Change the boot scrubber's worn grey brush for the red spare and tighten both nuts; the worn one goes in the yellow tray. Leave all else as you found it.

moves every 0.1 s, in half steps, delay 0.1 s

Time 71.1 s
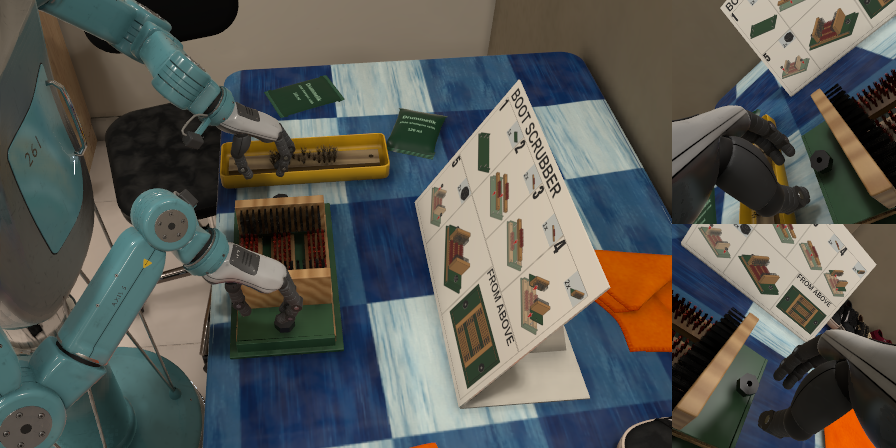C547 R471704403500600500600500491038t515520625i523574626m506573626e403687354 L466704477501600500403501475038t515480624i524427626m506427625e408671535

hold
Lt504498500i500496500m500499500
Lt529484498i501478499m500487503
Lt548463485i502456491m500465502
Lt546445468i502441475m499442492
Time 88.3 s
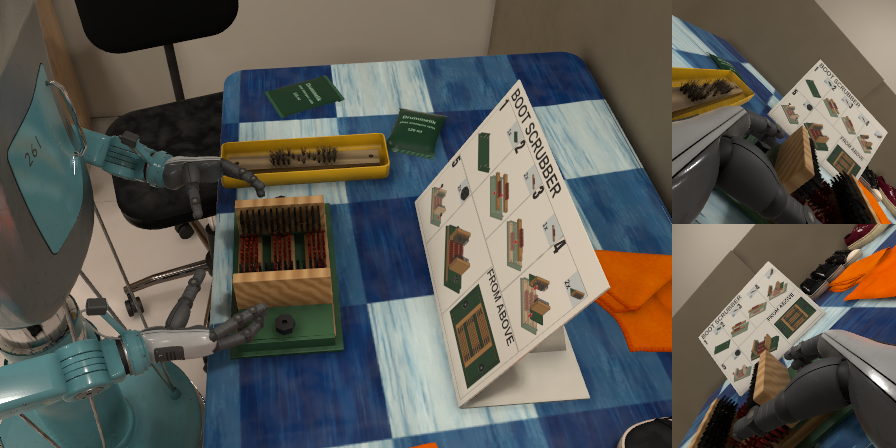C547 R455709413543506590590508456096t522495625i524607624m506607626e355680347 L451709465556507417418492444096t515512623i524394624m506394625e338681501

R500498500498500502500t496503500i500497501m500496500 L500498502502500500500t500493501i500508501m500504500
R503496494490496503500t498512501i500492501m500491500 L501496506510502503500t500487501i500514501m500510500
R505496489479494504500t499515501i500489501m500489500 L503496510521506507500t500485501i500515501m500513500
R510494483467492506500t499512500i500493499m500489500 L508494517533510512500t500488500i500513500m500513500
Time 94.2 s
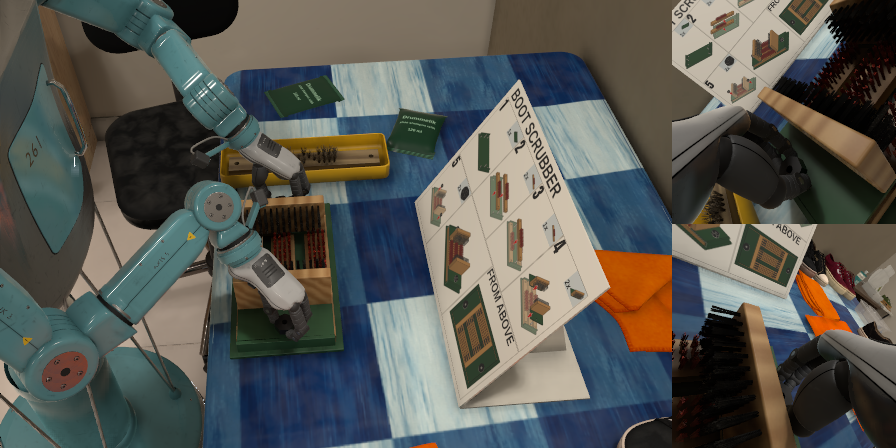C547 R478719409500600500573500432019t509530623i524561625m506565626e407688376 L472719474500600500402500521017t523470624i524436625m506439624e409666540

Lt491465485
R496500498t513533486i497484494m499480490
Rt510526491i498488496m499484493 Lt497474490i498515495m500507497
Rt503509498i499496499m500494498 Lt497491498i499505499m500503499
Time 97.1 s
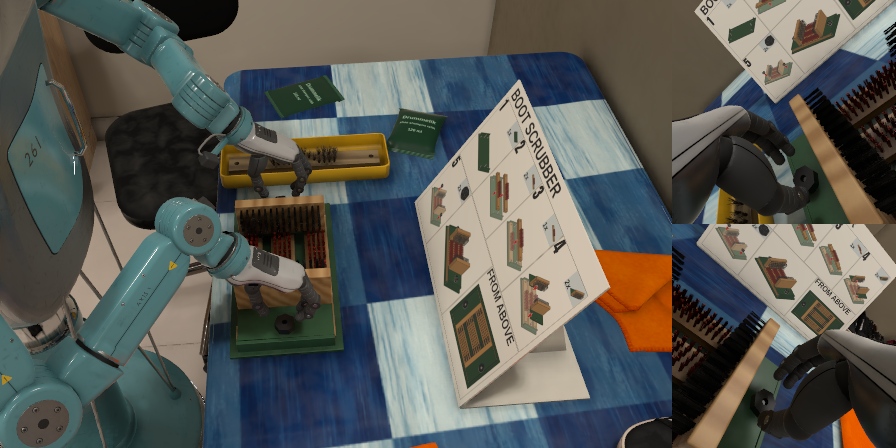C547 R477711408500600500600500497039t516520624i523574626m507574625e408685354 L472711473500600500402500482038t515480625i524427626m506427625e412670533

R500504500500486500500
R502506500500472500500
R502506498500464500500
R502508498502460500500
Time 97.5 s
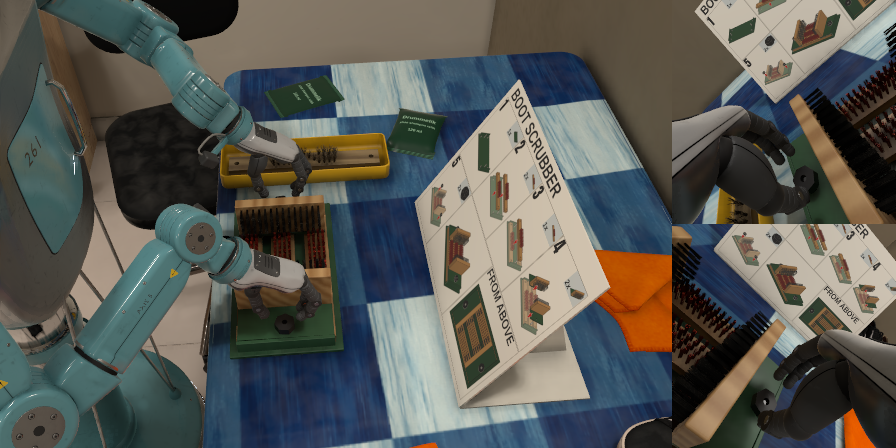C547 R477712408500600500599500514039t516520624i523574626m507574625e409683349 L472711473500600500402500482038t515480625i524427626m506427625e412670533

R502514498502460500500
R502520498500464500500
R500528500500478500500
R500532500
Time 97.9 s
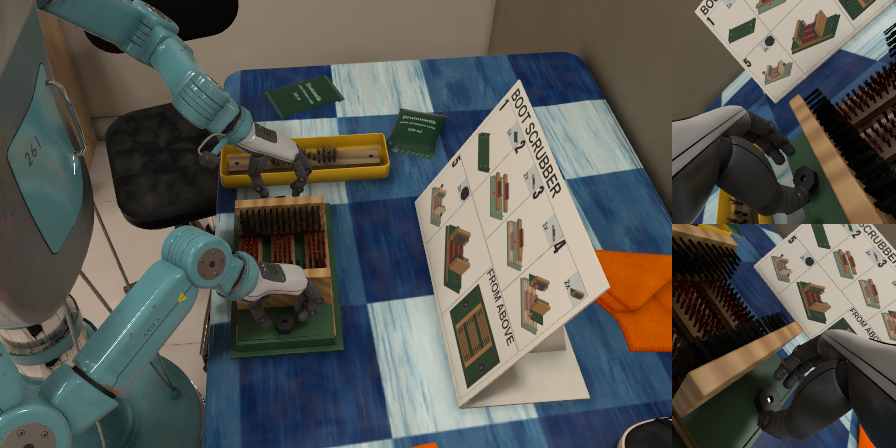C547 R477716408500600500593500537039t516520624i523574626m507574625e409680343 L472711473500600500402500482038t515480625i524427626m506427625e412670533

R498524500
hold
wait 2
Rt499505500i500494500m500495500
hold
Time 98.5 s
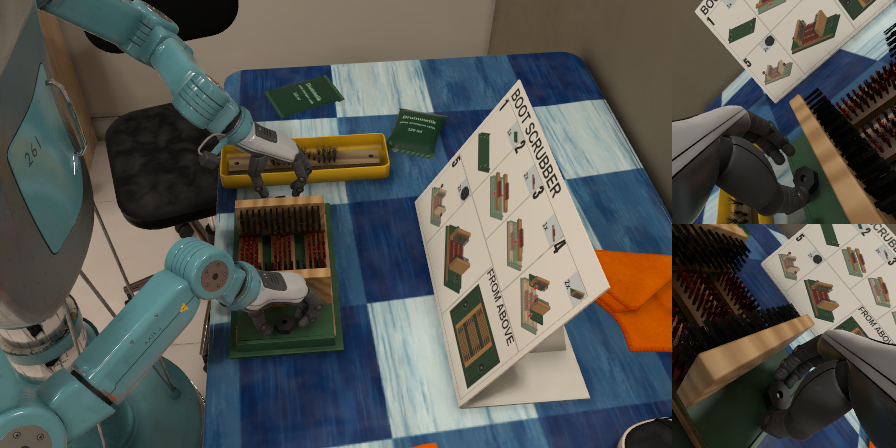C547 R477719408500600500593500538038t516520624i523573626m507573625e408681343 L472711473500600500402500482038t515480625i524427626m506427625e412670533

Rt500505500i500494500m500495500
Rt500505500i500494500m500495500
Rt500504500i500494500m500495500
Rt500505500i500494500m500495500
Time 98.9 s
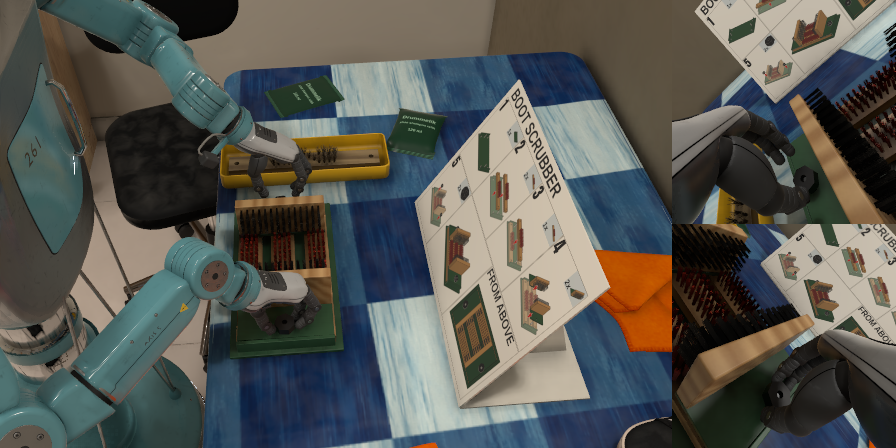C547 R477719408500600500593500538025t515527625i524566626m507566625e408681343 L472711473500600500402500482038t515480625i524427626m506427625e412670533

Rt500501500i500498499m499500500
Rt501514496i499492497m499495498
Rt503527490i498486495m499489495
Rt504535484i497481493m500484492
R502500500500510500500t504534485
R502500500500528500500i497480493m499484493
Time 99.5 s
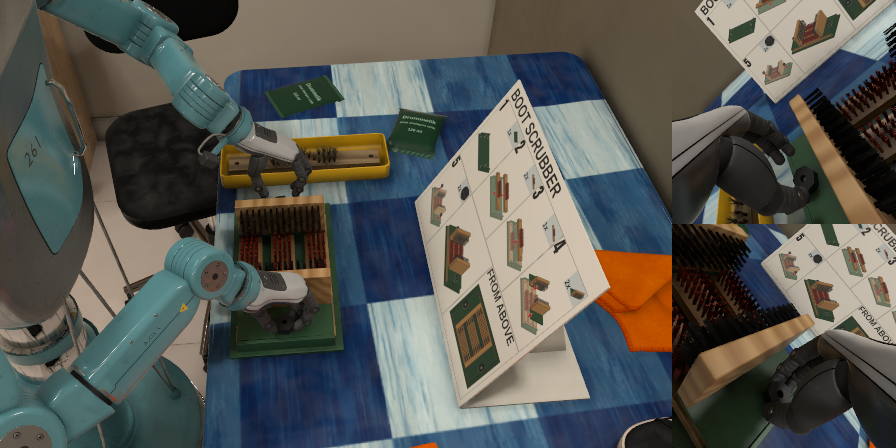C547 R477719408500600500593500537019t515530624i524564625m506564624e408681344 L472711473500600500402500482038t515480625i524427626m506427625e412670533

R502500500500542500500
R502500500500548500500t506534485
R500500498500548500500
R500500498498548500500
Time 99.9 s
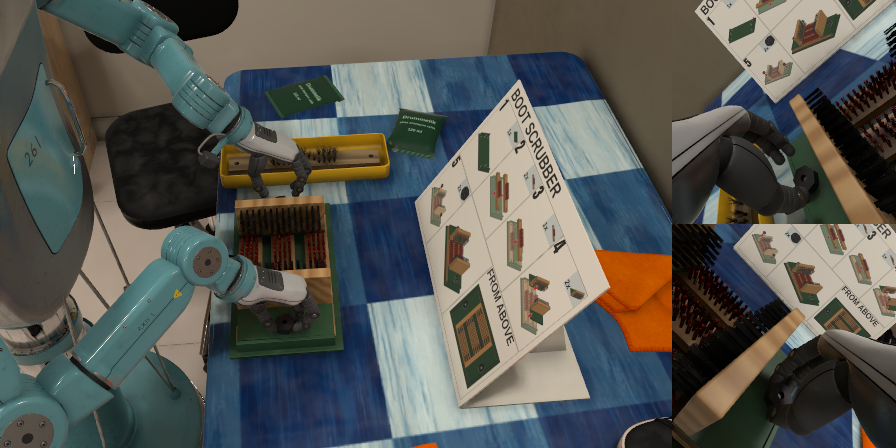C547 R477719409500600501600500508018t509530624i525560625m505565625e405686353 L472711473500600500402500482038t515480625i524427626m506427625e412670533

R500500496498550500500t513534485i495484494m500482492e498514550
R500500496498550500500
R500500496500538502500t516534485
R498500496500520502500
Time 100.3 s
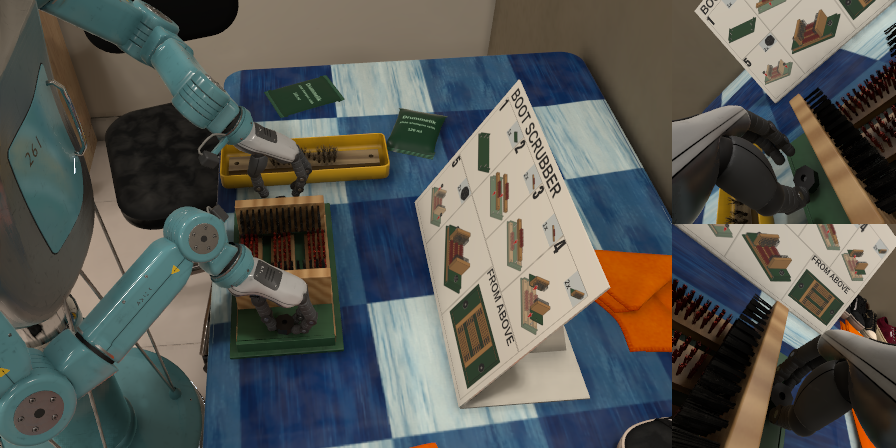C547 R477719409500600501597500475018t506530623i524560625m507566625e404688363 L472711473500600500402500482038t515480625i524427626m506427625e412670533

R499500494t518535484i497484493
hold
Rt519535484m498481491
Rt510519494i497492497m499490496
Rt499500500i499500500m500499500
Rt499499500i499501500m500501500
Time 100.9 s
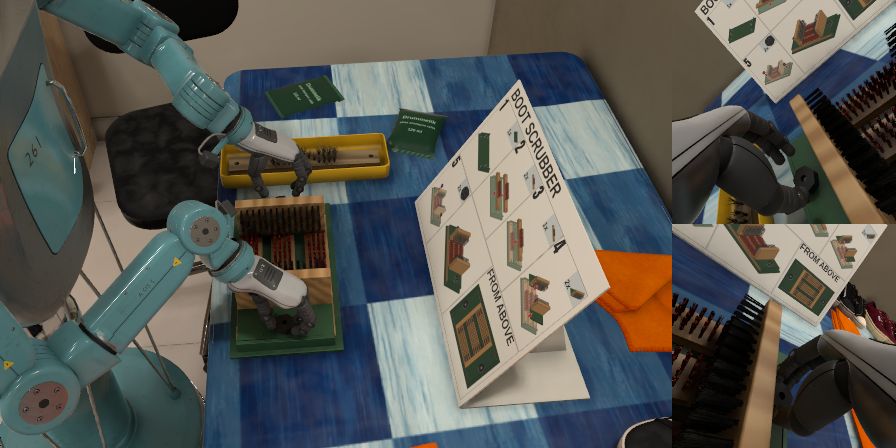C547 R477719409500600501595500470020t506529623i525561625m508566625e404688364 L472711473500600500402500482038t515480625i524427626m506427625e412670533

Rt500499500i499502500m500501500
R498500496t501499500i499502500m500502500
Rt501498500i500502500m500502500
Rt504491500i500509500m499508500
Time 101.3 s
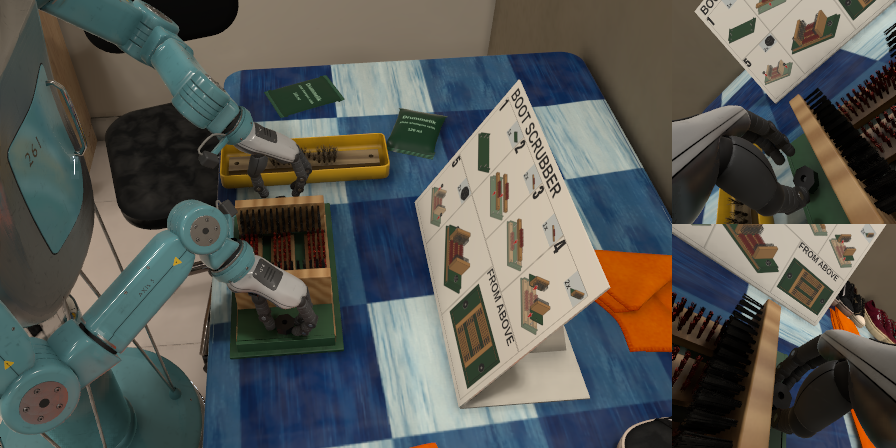C547 R477719408500600501595500469025t506527624i525564626m508569625e404688364 L472711473500600500402500482038t515480625i524427626m506427625e412670533

Rt506492501i499511500
Rt506495501i499510500m499504500
Rt505499501i499503500m499499500
R500490502500498500500t503500500i500499500
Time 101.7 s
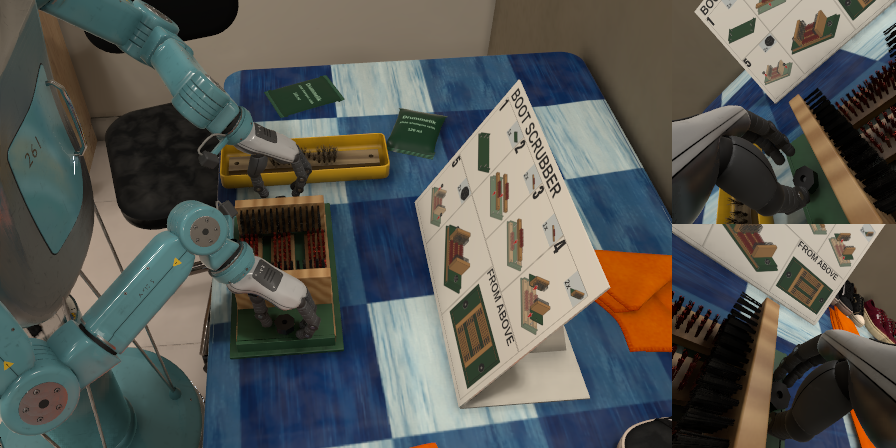C547 R477719408500600501595501469041t513520625i524576626m507575626e404688364 L472711473500600500402500482038t515480625i524427626m506427625e412670533

R500472500500496500500
R500466500500484500500
R500476500500464500500t501500500
R500486500500450500500
